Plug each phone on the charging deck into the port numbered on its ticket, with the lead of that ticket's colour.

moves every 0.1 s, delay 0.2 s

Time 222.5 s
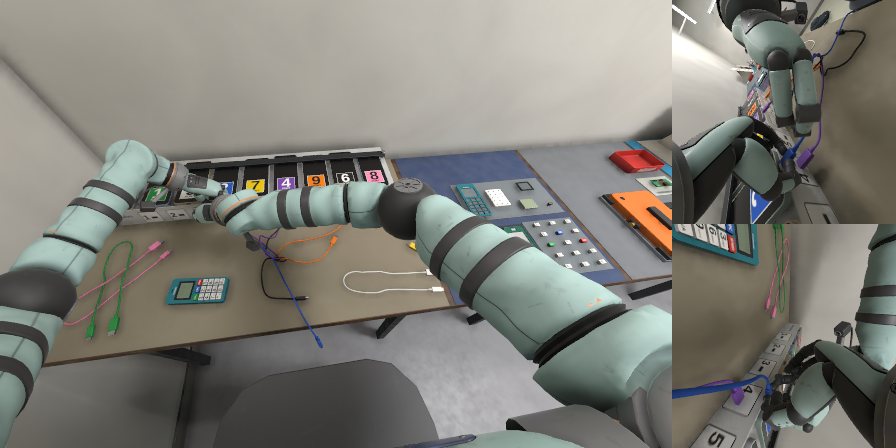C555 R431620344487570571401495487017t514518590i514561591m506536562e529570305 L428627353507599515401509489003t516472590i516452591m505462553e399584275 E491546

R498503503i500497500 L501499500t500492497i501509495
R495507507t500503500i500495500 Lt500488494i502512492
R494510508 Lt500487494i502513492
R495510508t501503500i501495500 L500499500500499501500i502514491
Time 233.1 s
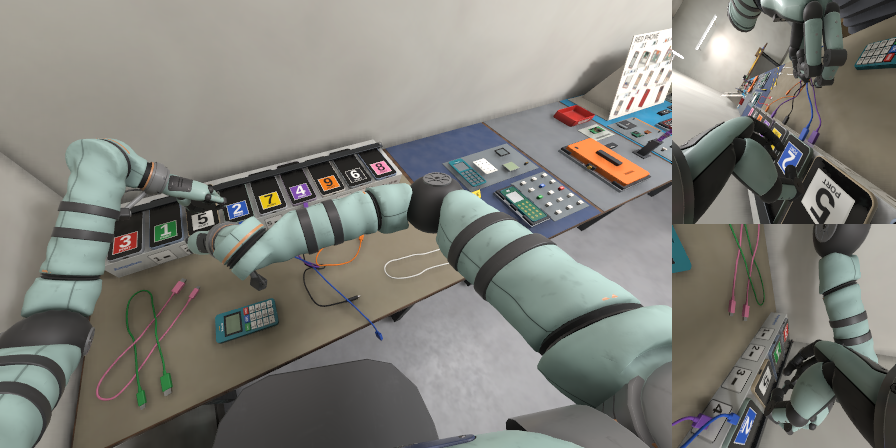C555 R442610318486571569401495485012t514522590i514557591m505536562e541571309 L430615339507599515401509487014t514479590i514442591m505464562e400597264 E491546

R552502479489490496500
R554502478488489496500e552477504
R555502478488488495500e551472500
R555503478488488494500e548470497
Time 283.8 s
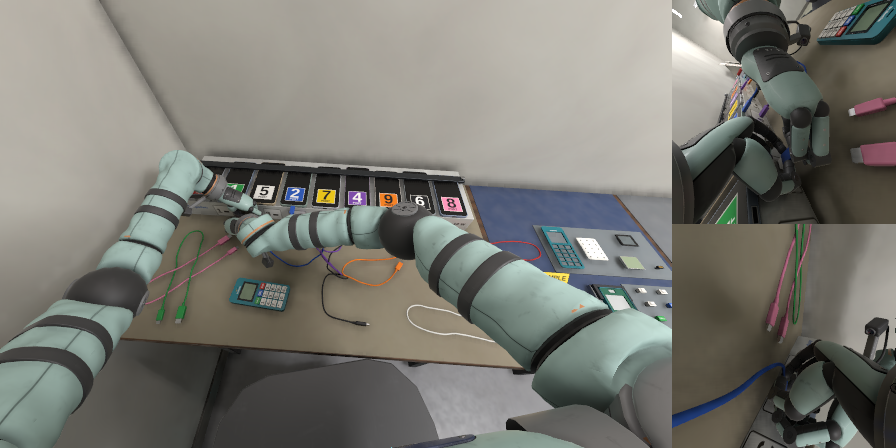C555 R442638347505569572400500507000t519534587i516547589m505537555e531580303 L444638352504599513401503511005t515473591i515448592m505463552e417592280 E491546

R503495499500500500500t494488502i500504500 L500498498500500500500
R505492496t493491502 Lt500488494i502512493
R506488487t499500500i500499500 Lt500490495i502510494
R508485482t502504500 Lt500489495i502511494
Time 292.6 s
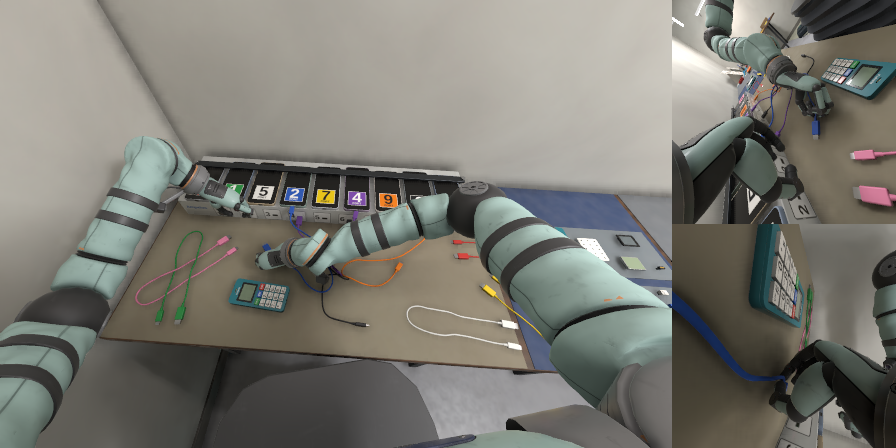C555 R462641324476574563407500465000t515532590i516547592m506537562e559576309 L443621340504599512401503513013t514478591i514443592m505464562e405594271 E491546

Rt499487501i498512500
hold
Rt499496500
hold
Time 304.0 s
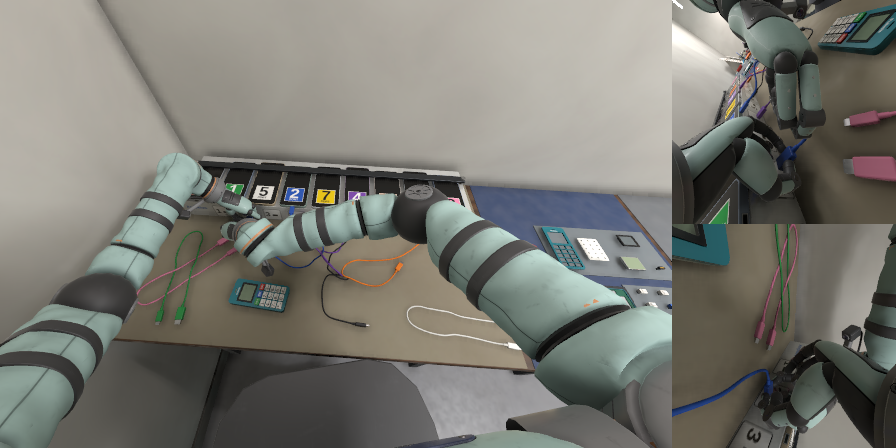C555 R445631339505570572400500507018t514518590i514561591m505536563e536575306 L443638348502600509400502507005t515473590i516448591m505463553e413593277 E491546

L501499501500508500500
L502499500500511500500
L501498500500494500500
L500498500500479500500
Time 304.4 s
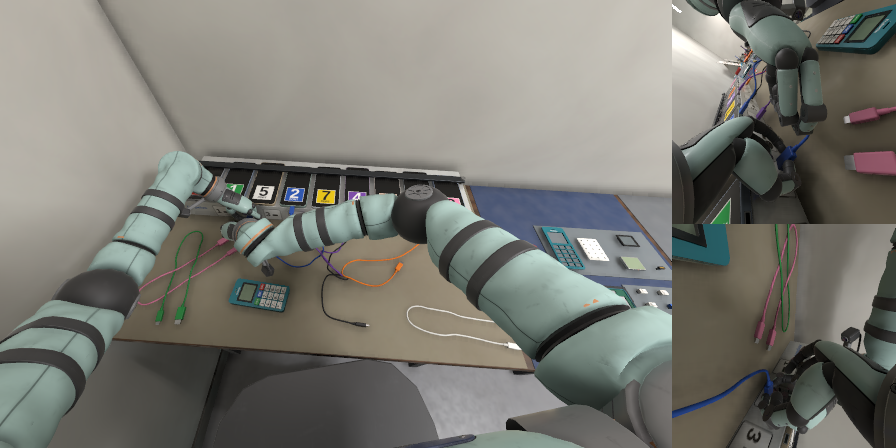C555 R445631339505570572400500507018t514518590i514561591m505536563e536575306 L443639349503600509401502513005t515473590i516448591m505463553e415591279 E491546

L500498500501493500500
L501498500500513500500
L502498501500510500500
L502498501500498500500
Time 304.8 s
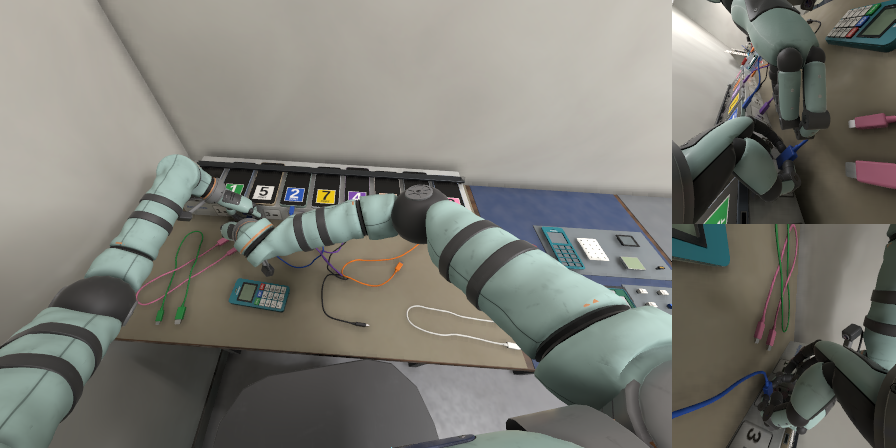C555 R445631339505570572400500507018t514518590i514561591m505536563e536575306 L443639349502600509400502503005t515473590i516448591m505463553e413593277 E491546

L501497500500495500500
hold
hold
hold
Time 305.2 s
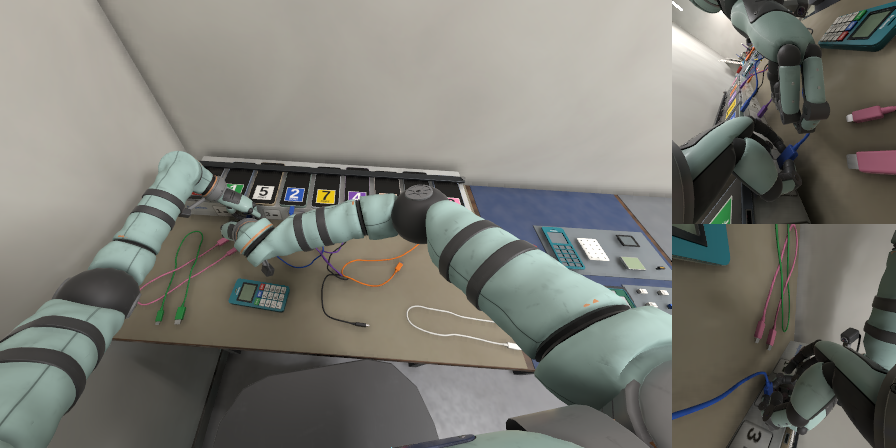C555 R445631339505570572400500507018t514518590i514561591m505536563e536575306 L443638350503600509400502508005t515473590i516449591m505463553e414592278 E491546

hold
hold
hold
hold
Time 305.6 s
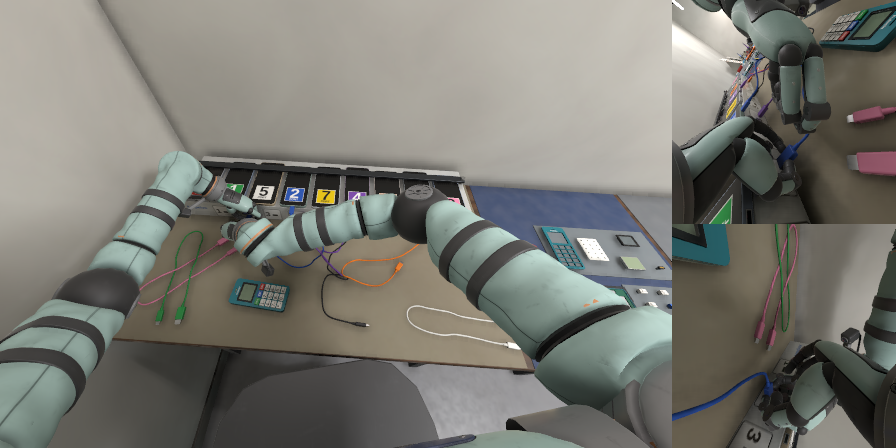C555 R445631339505570572400500507018t514518590i514561591m505536563e536575306 L443638350503600509400502508005t515473590i516449591m505463553e414592278 E491546

R499503504t500503500i500497500 Lt500492497i501509495
R497508508t501509500i501491500 Lt501488495i502512493
R496510509t501512500i501488500 Lt501487494i502513492
R496511509t501506500i501496500
R498509508t500501499i500498499m500500499 Lt501486493
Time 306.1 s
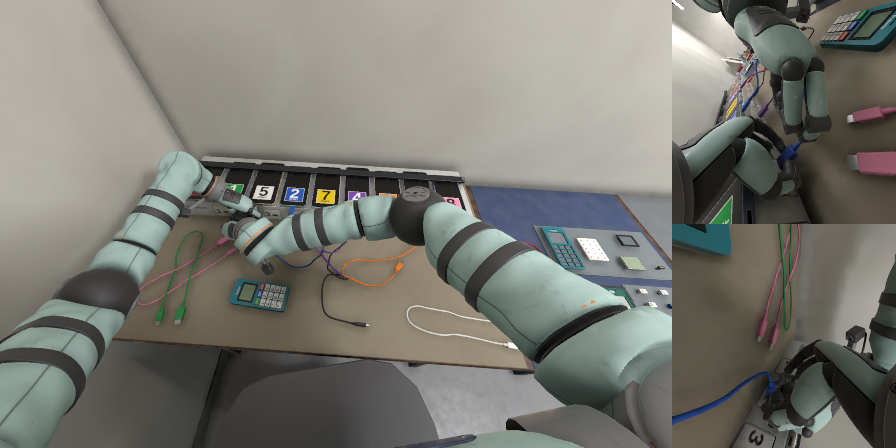C555 R444633341505570572400500508014t514521591i514558591m505536563e534575305 L443638350503600509400502508005t515473590i517449591m505463553e414592279 E491546

R501506506t499494500i500498500
R501503503t500499500i500496500
R501501500t500502500
Ri500498500m500500501
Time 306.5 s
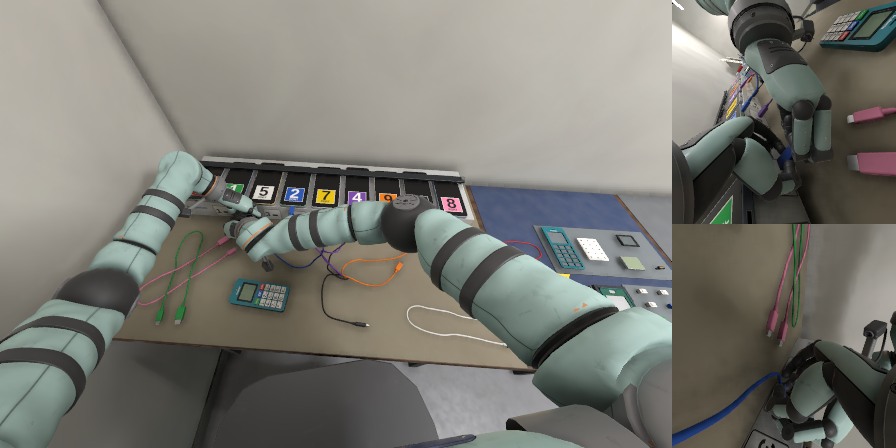C555 R443638345505570572400500507005t514526590i515552591m505536562e531577303 L443638350503600509400502508005t516473591i515449591m505463553e414592279 E491546

Rt500504500
Rt500502500
Rt501504498i501495498m500500499
R501498500t500501500i500499500m500501500
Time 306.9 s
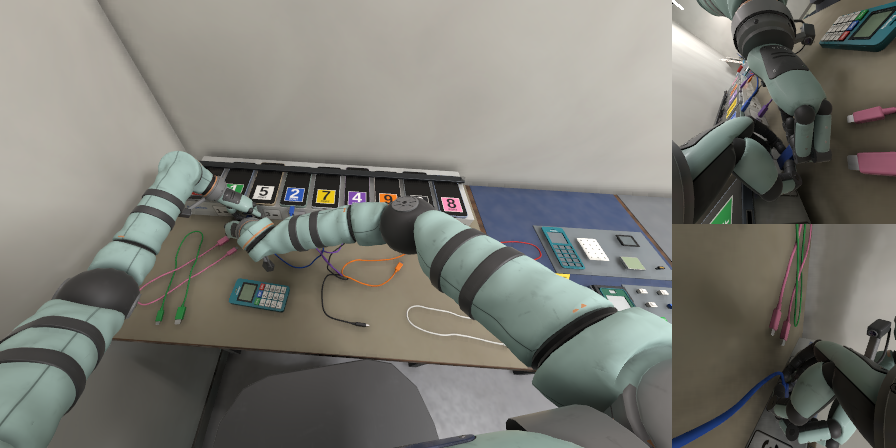C555 R443638345505570572400500507002t514528590i515549592m505536562e531578303 L443638350503600509400502508005t516473591i515449591m505463553e414592279 E491546

R501498501t501503499i501497499
R501498503t500500501i500502501
R501498505
R502499506501500500500i499503501 L500499500
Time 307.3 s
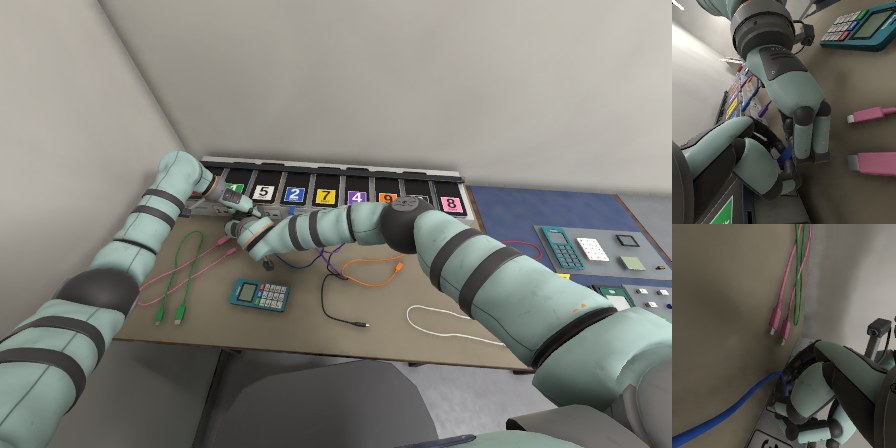C555 R443638345505570572400500507000t515531590i516546591m505537562e531578303 L443638350503600509400502508005t516473591i515449591m505463553e414592279 E491546

R503498508 L501498502
R503498510501501499500 L501498503
R504498511t498499501 L501499503
R504499512i499503502 L501499504
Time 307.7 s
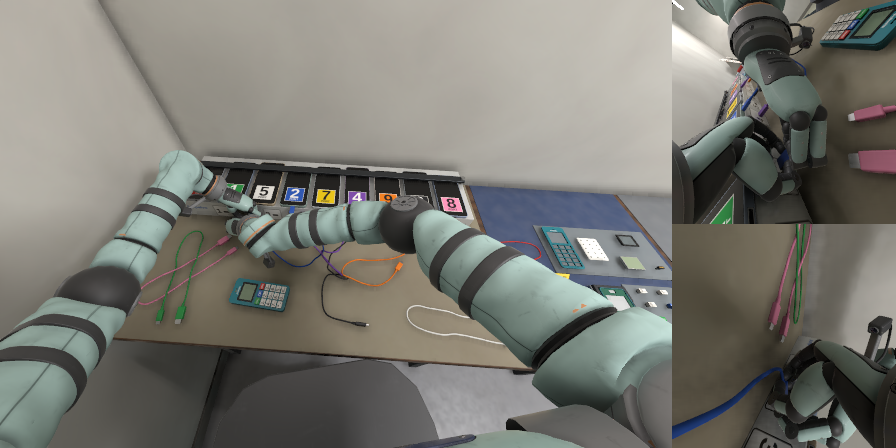C555 R443638348505569572400500507000t516531590i516547590m505537562e531577303 L443638351503600509400502508005t515473591i515449591m505463553e415591280 E491546

R504499510t497499502i499503503 L501499503
Rt497499501i499502502
Rt498504499i500498500m500499498
Rt499508496i501494497m500500497
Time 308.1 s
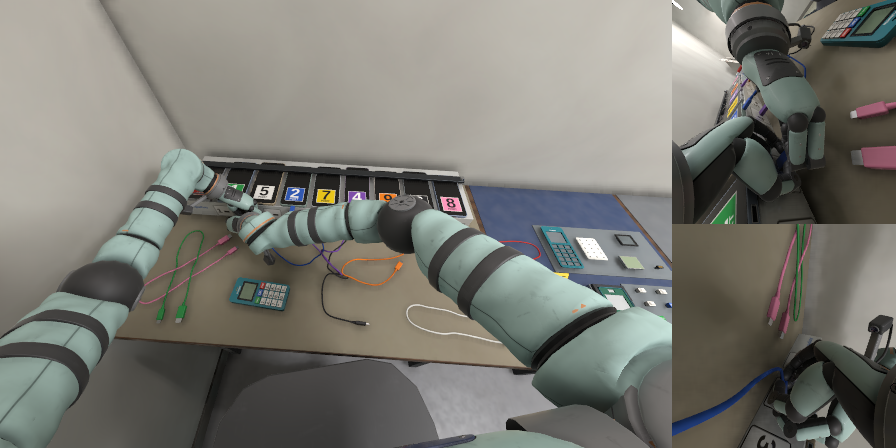C555 R443638350505569572400500507000t517531590i516547590m505537562e530577304 L443638353503600509400502508005t515473591i515449591m505463553e416590282 E491546

Rt499509496i501493497
Rm500500497 L501499500
Rm500500497 L501499499
R504499507 L501499499
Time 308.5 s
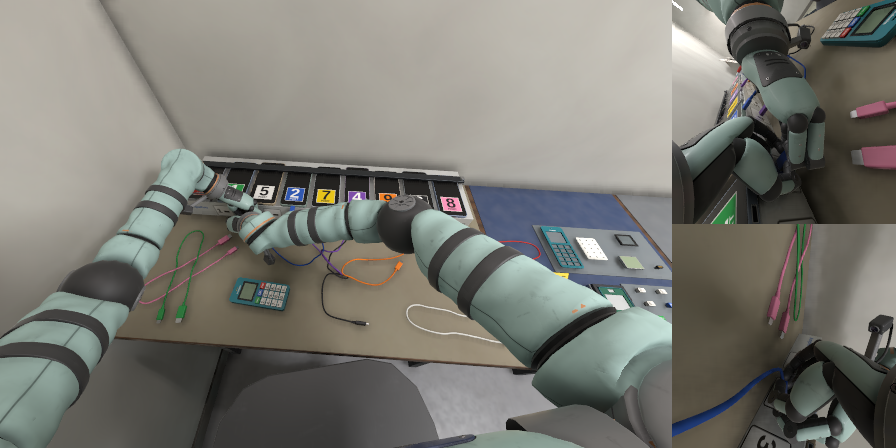C555 R443638350505569572400500507000t517532589i516546589m505537560e530577304 L443638353503600510400502508005t515473591i515449591m505463553e416590282 E491546

R504499505
Rm500500497e499497501
hold
hold
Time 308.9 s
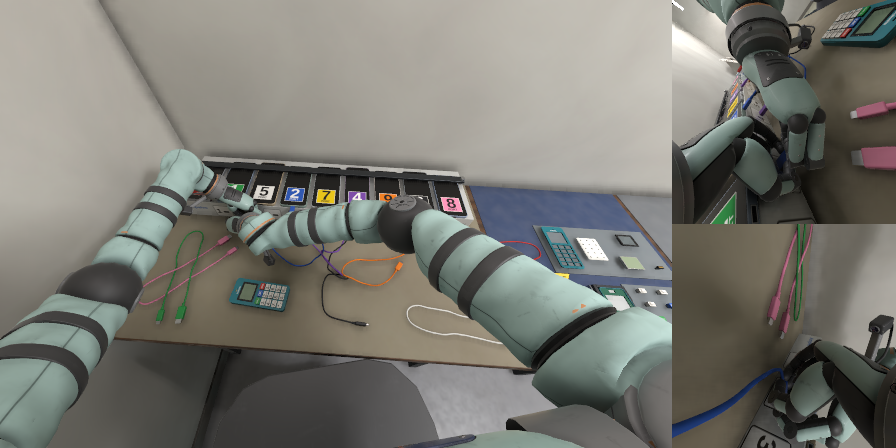C555 R443638349505569572400500507000t517532589i516546589m505537557e530577304 L444638352503600509400502508005t515473591i515449591m505463553e416590281 E491546

R503499504t499507497i501495498m500500498
R502499502t498502499i500499500m500500501
R502499501500500500500t498493501i499508502m500500505
R501498500t497487502i498514502m500499507
R501496497t497486502i498515502m500499504 L501499499
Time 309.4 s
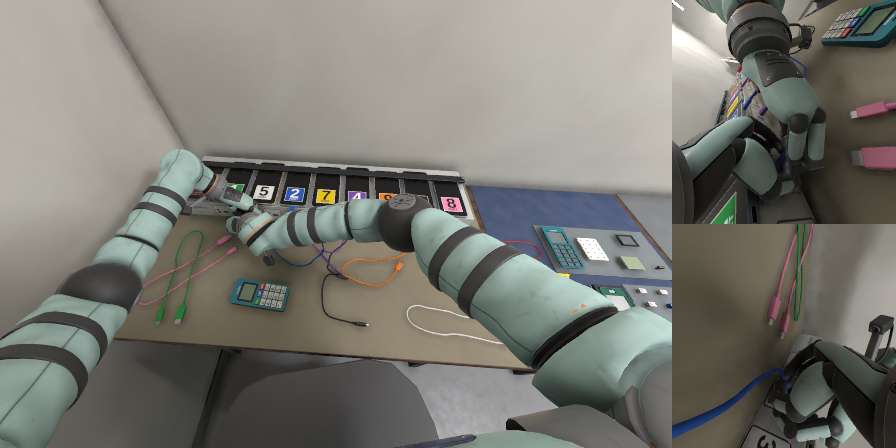C555 R443638349506569572400500508000t516532589i516547589m506537555e530576304 L443638351503600509400502508005t515473591i515449591m505463553e416590280 E491546

R501493493t497486502i498512501m500500504 L501498498
R503488486t499493500i499504500
R506484480t500499499
R507485481i500498500
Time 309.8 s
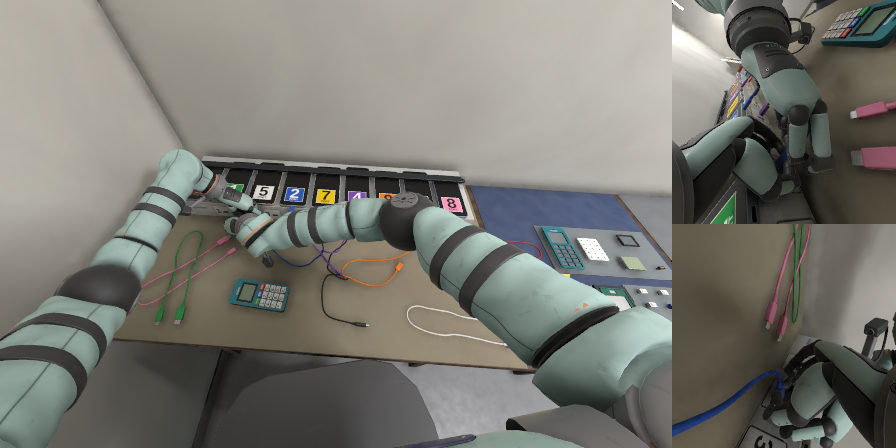C555 R443636346506569572400500507019t513517591i514562591m506536561e531576303 L443638351503600509400502508005t515473591i515449591m505463553e415591279 E491546

R506488485
R504493492t500501500i500499500
R502496497
Re499496501
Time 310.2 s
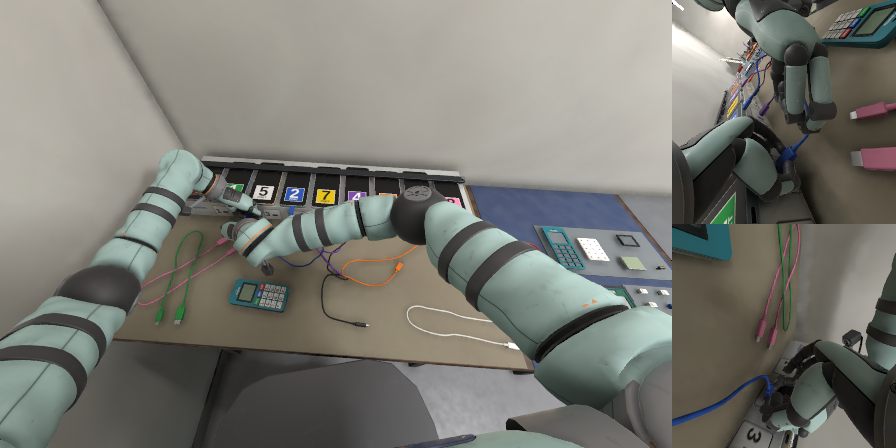C555 R445631339505569572400500507018t514518590i514561591m506537562e535575306 L443638351503600509400502508005t514473591i515449591m505463553e415591279 E491546

hold
R501499499
R501499499499500501500
hold
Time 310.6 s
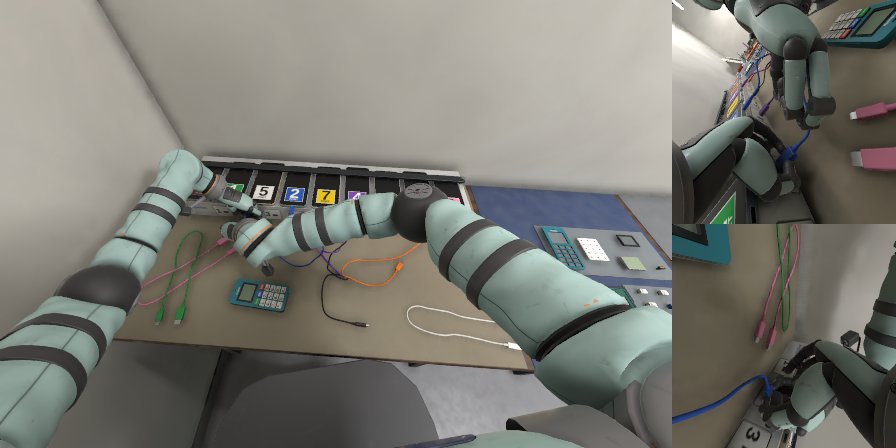C555 R445631339506569572400500507018t514518590i514561591m506537562e535574306 L443638351503600509400502508005t514473591i515449591m505463553e415591279 E491546

R501497498500500500500t500503500i500499500 Lt501493497i501507497
R501496497t500503499i500496499m500500499 Lt499500500i500501500
R501493494t500501500i500498500m499500500 Lt500501500i500499500
R501489490t500501500i500498500 Lt500502500i500498500
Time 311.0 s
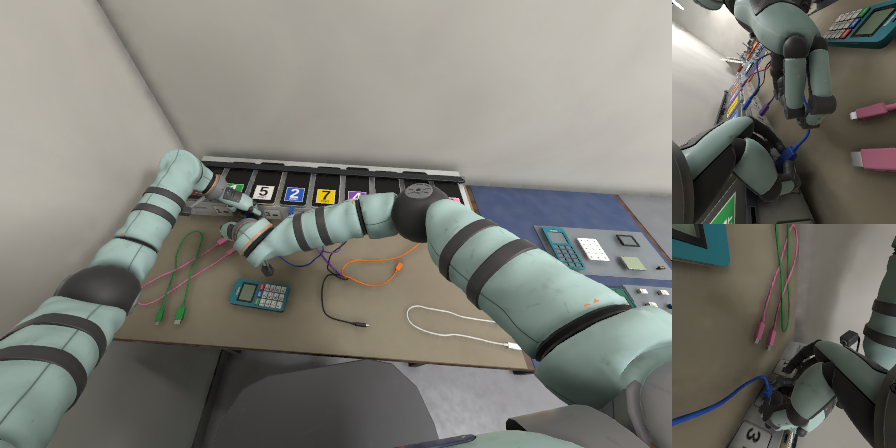C555 R445630338505569572400500507017t514519590i514560591m506537562e535574306 L443638351503600509400502508005t515473591i515449591m505463553e415591279 E491546

R502484484t501507499i501494498m500500498 Lt500503500i500497500
R503478477t501500500i500499500m500500501 Lt500503500i500497500
R504474471t501505499i501494499m500500499 Lt500504500i500496500m500501504
R507471467t500498501i500502502m500500501e503492504 L501496499i499497500m500501505
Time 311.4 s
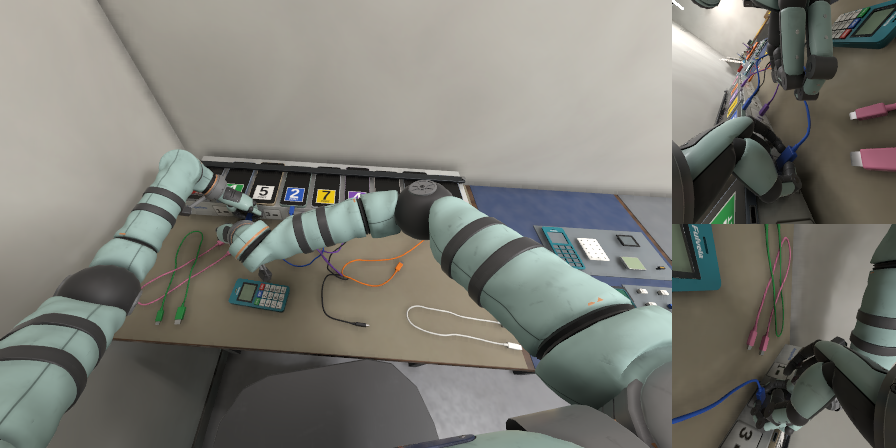C555 R446625333505569572400500507011t514523590i515556590m505536561e537573307 L443638351503600509400502508009t514475591i515446591m505463553e415591279 E491546

R512470468i500502501e506490505 L501492498m500500509
R518471473498500500500 L501487496m500500508
R527474483496500500500m500500501 L501481492m500499508
R536479494495500500500 L501475487m500500504
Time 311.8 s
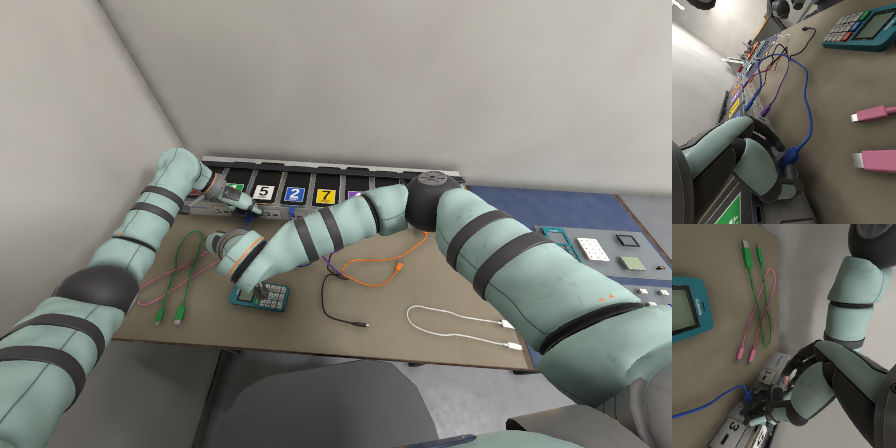C555 R449613320505570572400500507011t514522590i515556592m505536562e539570309 L443636350503600509400502508013t514479591i514443592m505464559e415591279 E491546

R543482504494500500500 L500469482m500499500
R549484510493499500500e553481508 L499466477500501500500m500500498
R551485513492499500500e558478503 L496468477500505500500
R552485515492500500500e559478497 L493474480499510500500
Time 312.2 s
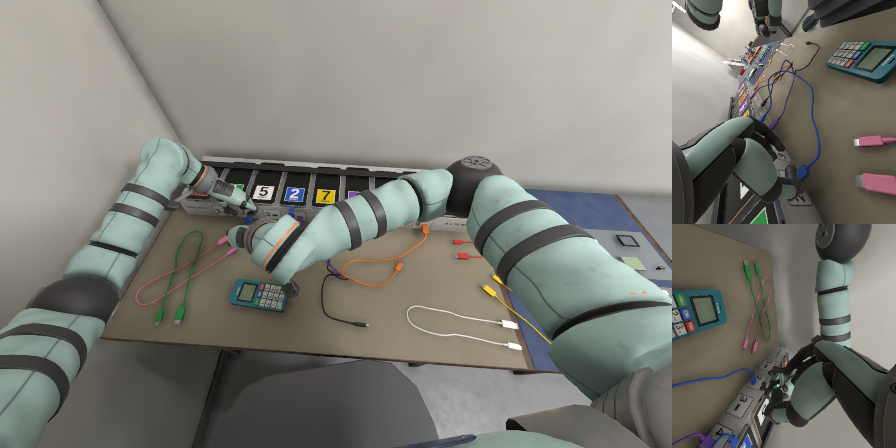C555 R465605318504575566400500506012t514522591i515557592m505536563e553566312 L443625344502600509400502508013t514479591i514443592m505463564e408591275 E491546

R552486515492500500500e559477492 L489483486499517500500
R552486515492500500500 L485492493500524500500
R552486515491500500500 L483499498501528500500
R552485515491499500500 L482503500501530501500
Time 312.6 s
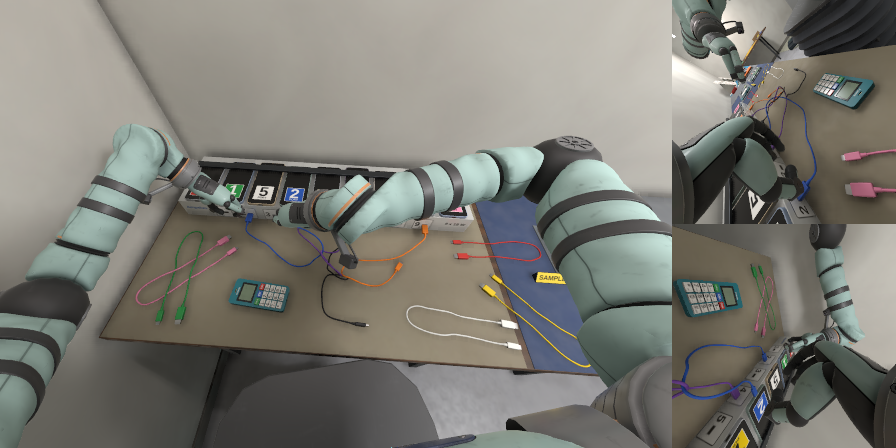C555 R487599324502582557400500505012t514522591i515557592m505536563e578556311 L439616337504600509404501527013t514479591i514443592m505463563e401588273 E491546

R548486514493499500500 L484507500500527501500
R543487512494500500500 L487510499500521501500
R534490510495500500500 L492515499501514501500
R522492507496500500500 L496520499501508500500
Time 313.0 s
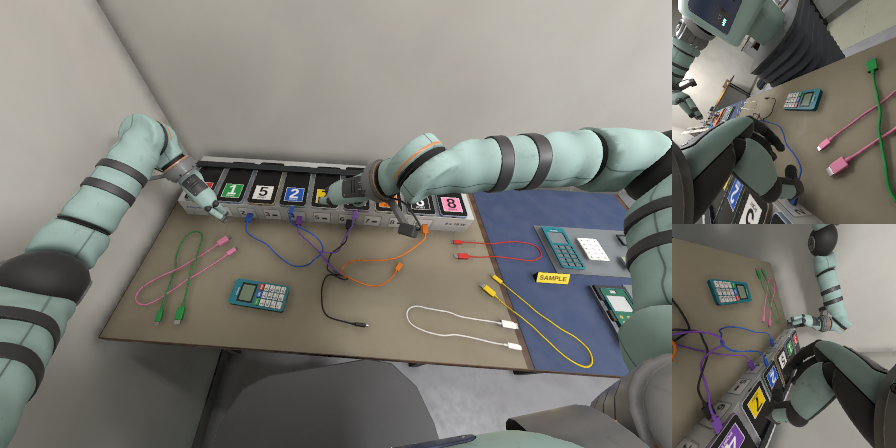C555 R508594329502588547400500503012t514522591i515557592m505536563e600545301 L431619337507599507423501564013t514479591i514443592m505463563e403580279 E491546

R512495504 L497521499500504500500
R504497501499500500500 L499519499
R501499499 L500515499
L500509499
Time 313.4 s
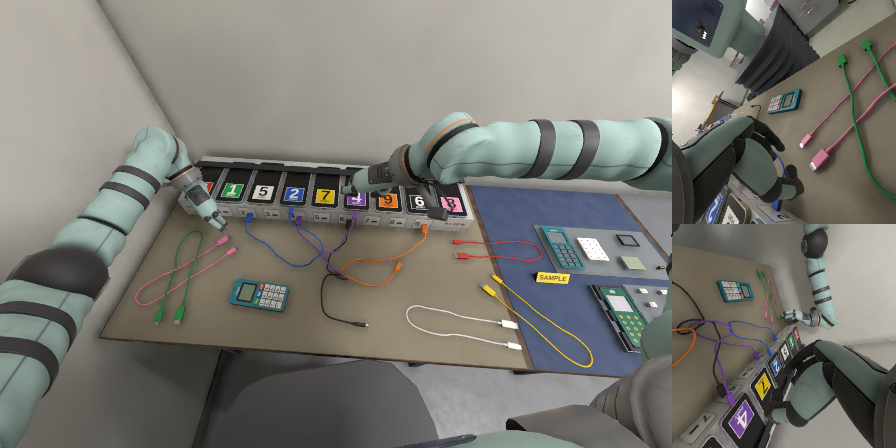C555 R517592332501590543400500503012t514522591i515557592m505536563e609540294 L429628338508599507431501572013t514479591i514443592m505463563e407581282 E491546

L500504498
hold
hold
hold
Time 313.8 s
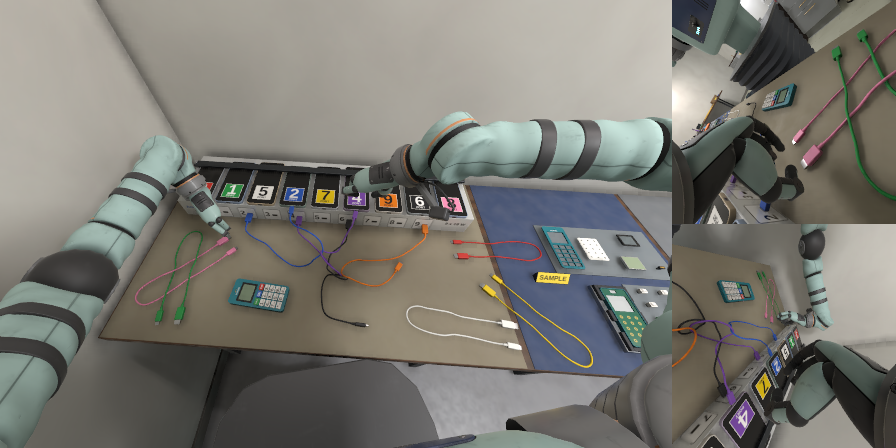C555 R517592332501591542400500503012t514522591i515557592m505536563e609540294 L429632338508599507431501572013t514479591i514443592m505463563e410583282 E491546

hold
hold
L499498498
R499499499
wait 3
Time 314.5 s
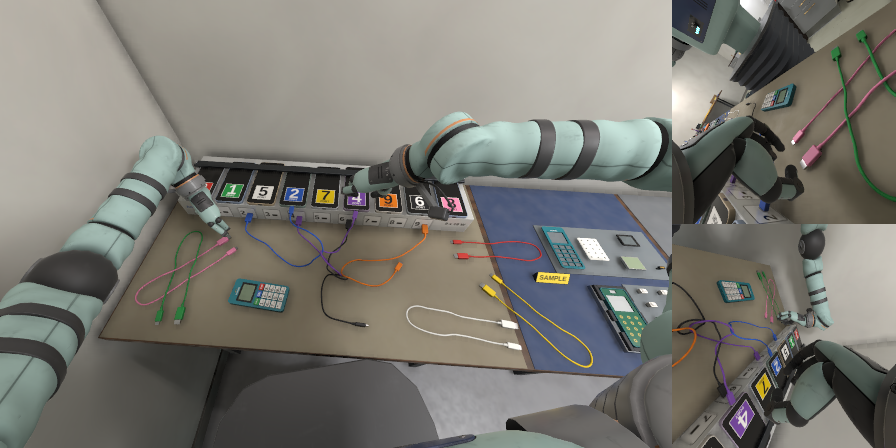C555 R517592332501591542400500503012t514522591i515557592m505536563e609540294 L429632338508599507431500572013t514479591i514443592m505463563e409584282 E491546

L500502496e504505499
L499506494
L497511492
L496514491
L497514493
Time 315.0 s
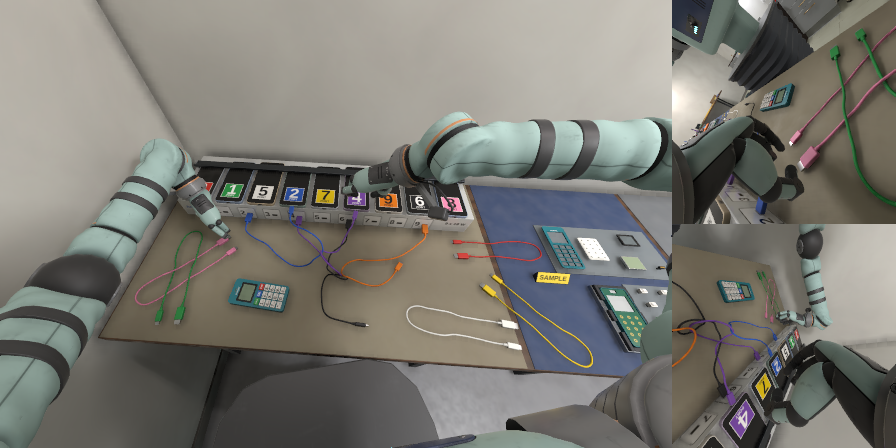C555 R517592332501591542400500503012t514522591i515557592m505536563e609540294 L429634337508599507431500572013t514479591i514443592m505463563e410585280 E491546

L499512495
L500509497
L500507498
L500505498
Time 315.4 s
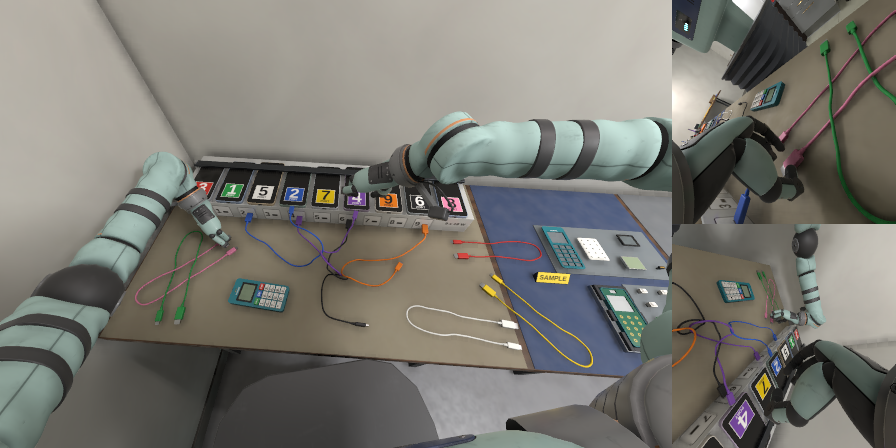C555 R517592332501591542400500503012t514522591i515557592m505536563e609540294 L428641334508599507431501572013t514479591i514443592m505463563e410589278 E491546

L500503498
hold
hold
Lt500499500
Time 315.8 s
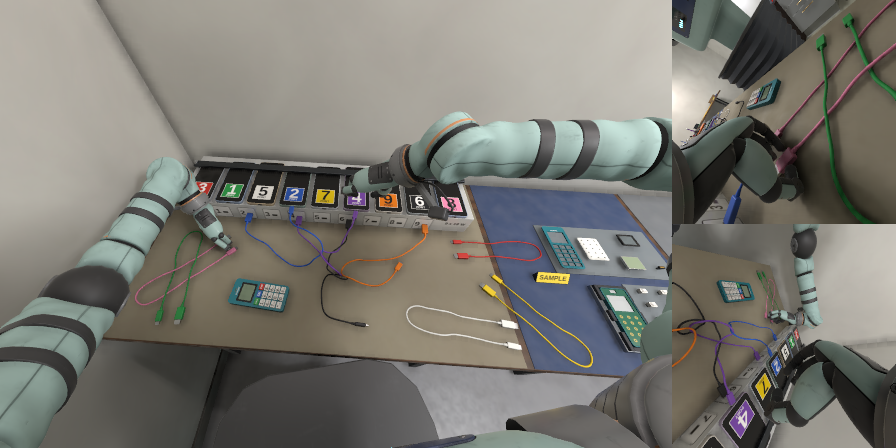C555 R517592332501591542400500503012t514522591i515557592m505536563e609540294 L428643334508599507431501572013t514479591i514443591m505463563e411590279 E491546

Li500500501
Lt500497500i500502501
Lt500495500i500504501
hold
Li500504501
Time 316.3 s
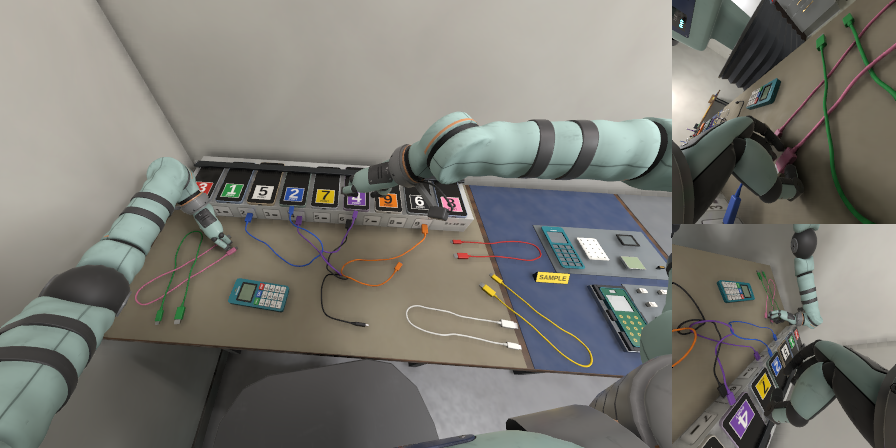C555 R517592332501591542400500503012t514522591i515557592m505536563e608540294 L428643334508599507431501572013t514479590i514443591m505463563e411590279 E491546

Li500505501
Lt500499500
Lt500498500
Li500505500
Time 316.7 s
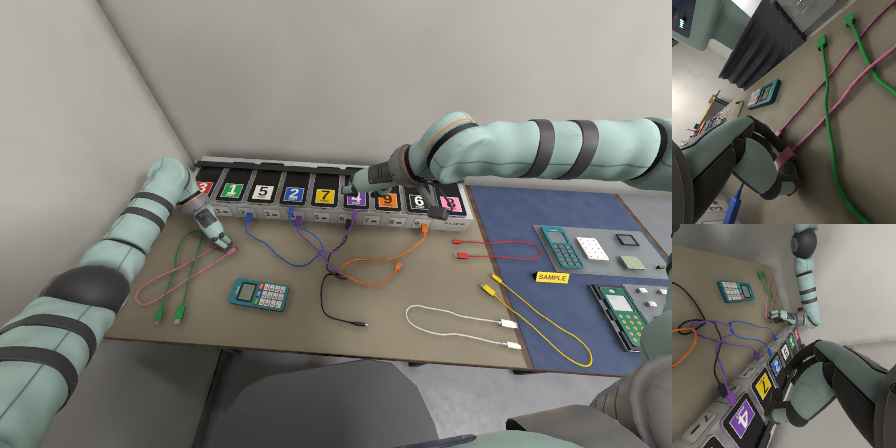C555 R517592332501591542400500503012t514522591i515557592m505536563e608540295 L428643334508599507431501572007t514474590i514445591m505463562e411590279 E491546

Lt501498500i501505500
Lt500502500i500501500
Lt500499499i500503499m500500499
Lt501496497i501506497m500500497
R499498499 Lt501494497i501507497
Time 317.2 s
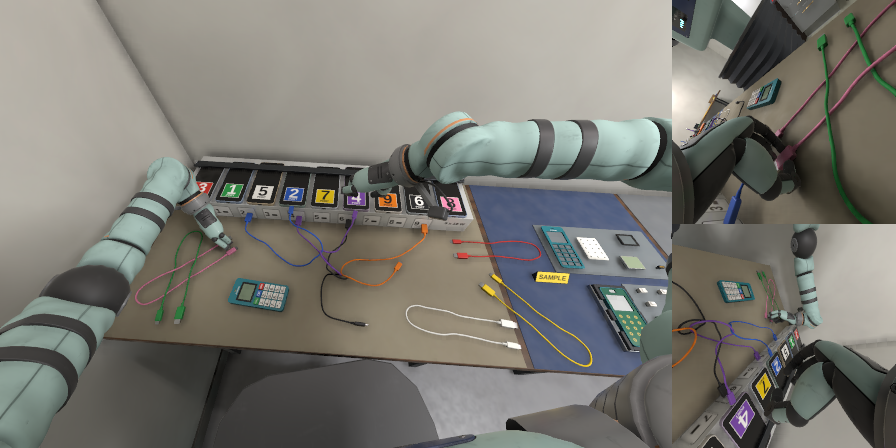C555 R517592332501591542400500503012t514522591i515557592m505536563e608540295 L428643334508599507431501572006t514473591i515446591m505463562e411590279 E491546

L499499499m500500497
L499497499m500500497
L500493498
L501487498i501507498m500500497
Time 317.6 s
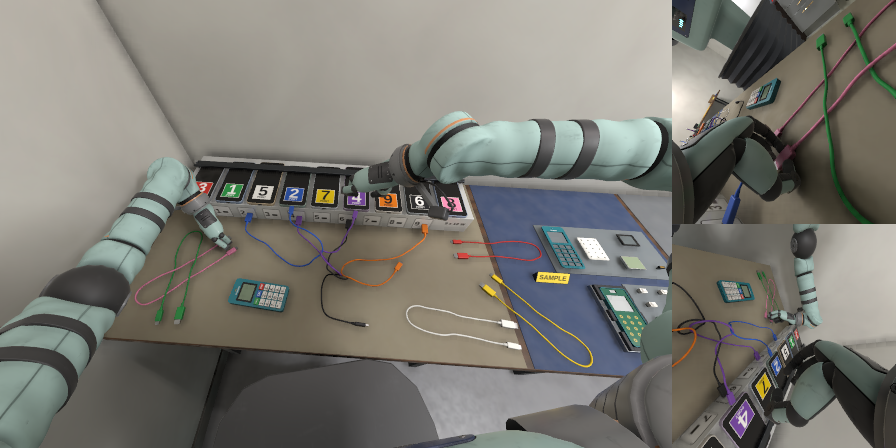C555 R517592332501591542400500503012t514522591i515557592m505536563e608540294 L428643334508599507431501572004t515472589i515447590m505463559e411590279 E491546

L502480497t500494498
L504474496
L505469495t500493497i501507497m500500498
L507464495
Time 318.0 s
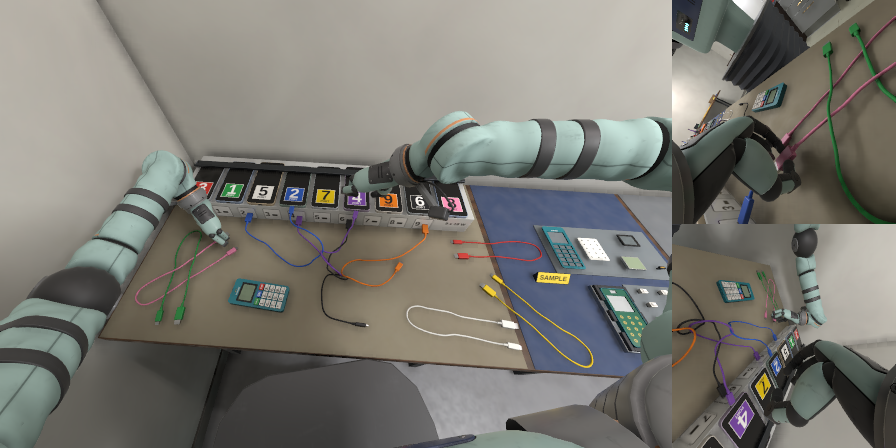C555 R517592332501591542400500503012t514522591i515557592m505536563e609540294 L429637333508599507431500572004t515473590i515448591m505463556e409589278 E491546

L508462494
L509462494500501500500m500499498e485479502
L513464492
L518465489
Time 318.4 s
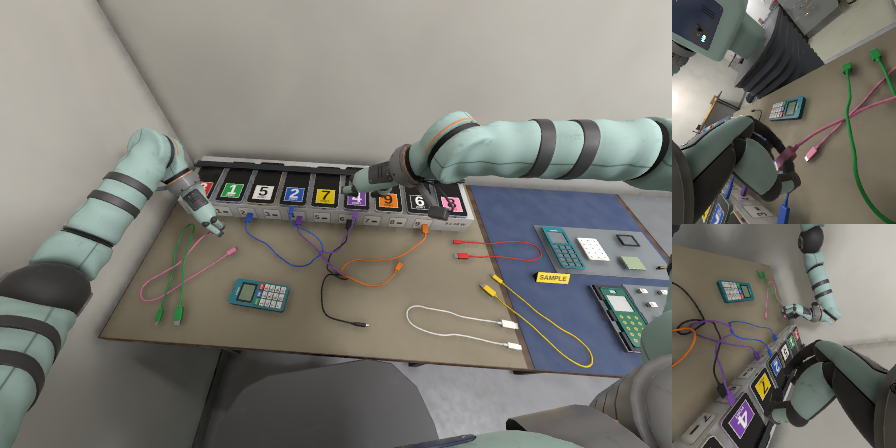C555 R517592332501591542400500503012t514522591i515557592m505536563e609540294 L432622332507599508431500572004t515473590i515448591m505463554e402584277 E491546

L524468486
L528471483
L528475483
L526480485
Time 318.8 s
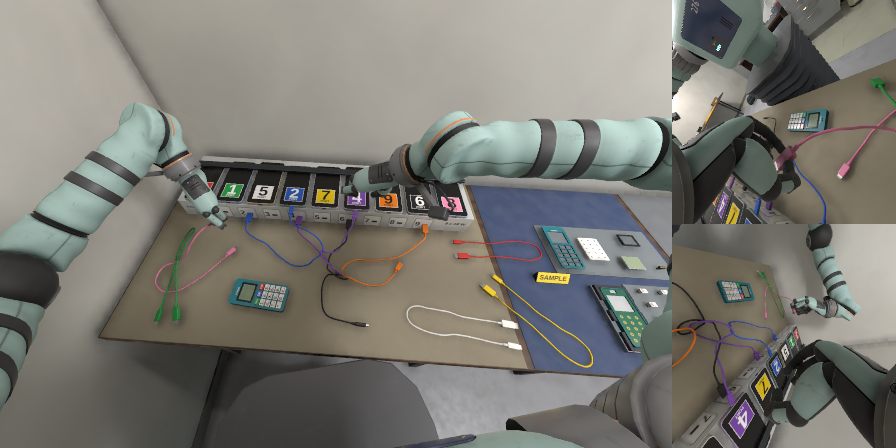C555 R517592332501591542400500503012t514522591i515557592m505536563e609540294 L440608327507599508431499573005t514473590i515448591m505462553e397577277 E491546

L519485489
L512490493
L506495496
hold
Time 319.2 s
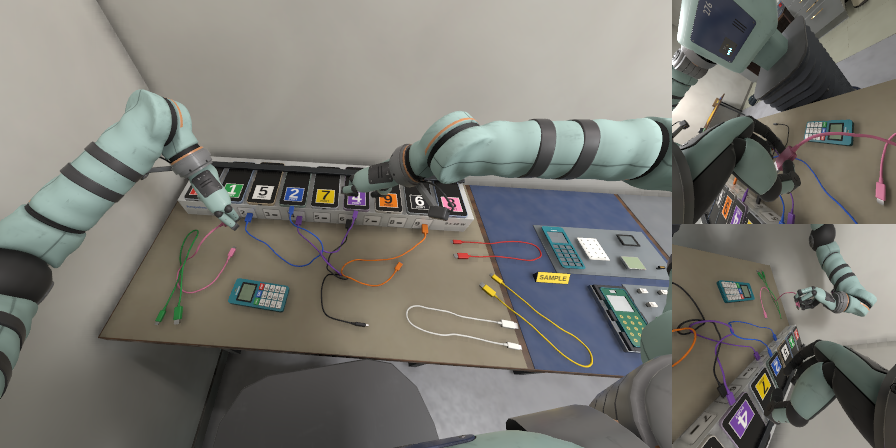C555 R517592332501591542400500503012t514522591i515557592m505536563e609540294 L450601321507599508431499573005t514473590i515448591m505462553e396574277 E491546

hold
hold
L500498499
hold
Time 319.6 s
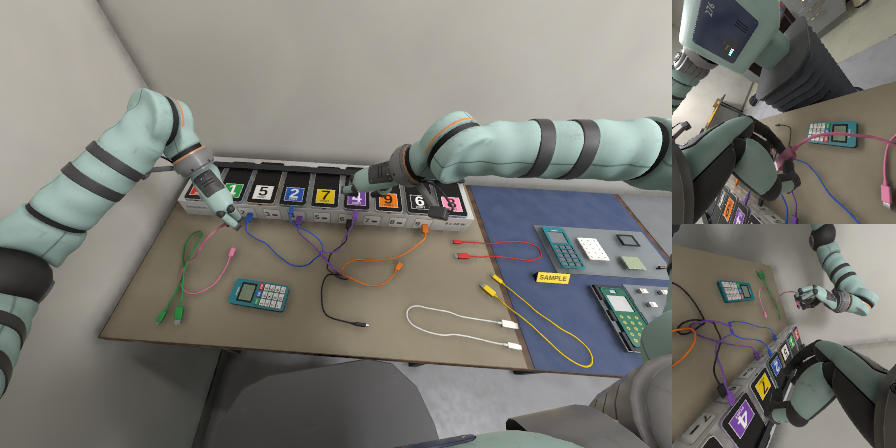C555 R517592332501591542400500503012t514522591i515557592m505536563e609540294 L451600321507599507431500573005t514473590i515448591m505462553e396574278 E491546

hold
hold
L501496498501500499500
L503493497502500498500
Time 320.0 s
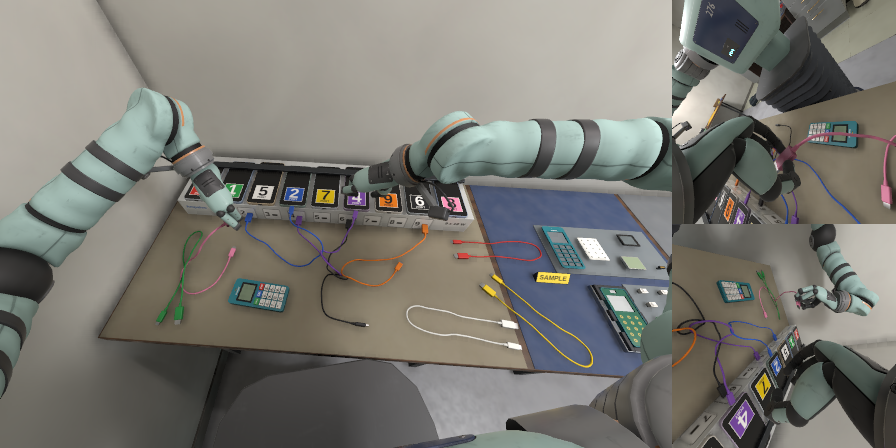C555 R517592332501591542400500503012t514522591i515557592m505536563e609540294 L451600321507599507431500573005t514473590i515448591m505462553e396574278 E491546

L506489496503500497500
L509485494504500496500
L511481493505501494500
L512478493506501493500e503505499
